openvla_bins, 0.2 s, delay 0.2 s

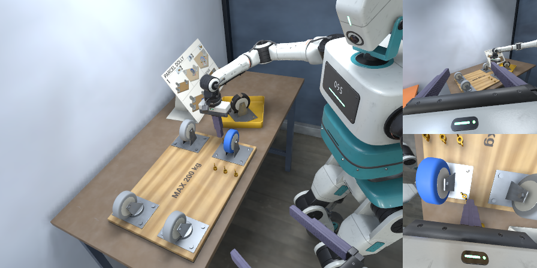R 84 0 1313, 20 77 61, -85 -17 49, 0. L 119 181 528, -53 -43 73, 82 -47 32, 128. Base. Camera 919, -15 -75 -64

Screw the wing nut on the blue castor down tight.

134 133 122 118 66 82 30 128 128 128 128 128 128 255 128 128 128
